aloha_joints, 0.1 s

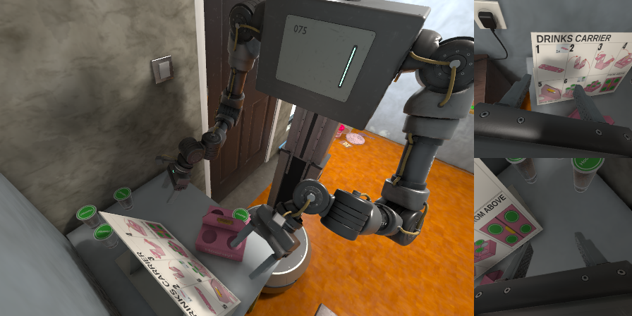R joints -6 13 -20 107 39 -69 11, 452 -317 888, 49 -21 -84, -45 -89 -3, 72. L joints 19 16 -28 118 -50 -72 67, 533 90 1064, 69 -28 -67, -38 -93 0, 72. Torso joints 942. Base. Camera 732 178 1581, -60 -41 -69, -60 80 6
[0.330, 0.273, -0.497, 2.062, -0.878, -1.264, 1.169, 0.66, -0.111, 0.225, -0.341, 1.863, 0.678, -1.203, 0.185, 0.66, 0.942, 0.000, 0.000, 0.000]

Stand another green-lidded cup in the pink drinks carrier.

[0.331, 0.274, -0.497, 2.061, -0.877, -1.263, 1.168, 0.66, -0.026, 0.176, -0.124, 1.765, 0.514, -1.278, 0.226, 0.66, 0.942, 0.000, 0.000, 0.000]
